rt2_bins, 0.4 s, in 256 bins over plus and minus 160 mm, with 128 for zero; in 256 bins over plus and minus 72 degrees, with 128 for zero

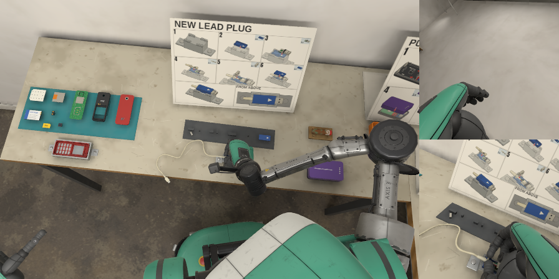R 415 14 31, 8 29 -95, 96 -27 0, 0, tips 17 35 107, 19 54 108, 7 44 67, -10 41 60, -22 40 54. L 263 548 248, 88 -48 6, -43 -83 -35, 96, tips 15 12 123, 21 -106 124, 4 -106 125, -13 -107 122, -28 -104 102. Camera 166 113 1012, 30 -5 -95, -14 -99 1

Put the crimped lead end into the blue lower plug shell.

0 128 129 127 133 130 127 255 128 128 128 128 128 128 128 128 128 128 128 128 128 128 128 128 128 128 128 128 128 0 128 128 128 128 128 128 128 128 128 128 128 128 128 128 128
